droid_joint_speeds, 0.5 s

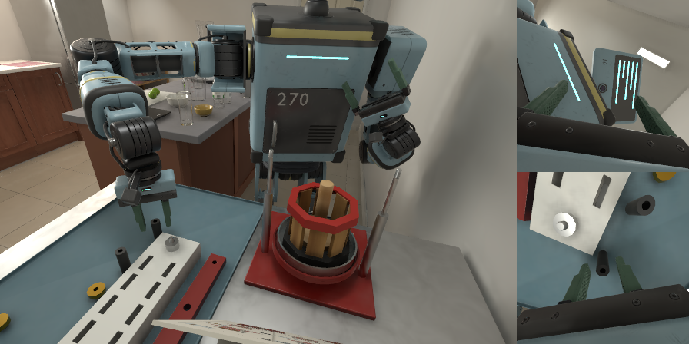R joints 105 72 -112 110 85 -73 22, 395 -404 940, 0 0 -100, 28 -96 0, 43. L joints -2 12 -10 140 -32 62 -137, 193 113 1234, -18 -58 79, 57 59 56, 110. Torso joints 503. Base. Camera 850 -213 1337, -86 7 -50, 7 100 3

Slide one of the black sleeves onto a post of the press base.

[-0.02, -0.01, -0.01, -0.01, -0.01, 0.02, 0.00, 0.91, 0.00, 0.00, 0.00, 0.00, 0.00, 0.00, 0.00, 0.00, 0.000, 0.000, 0.000, 0.000]
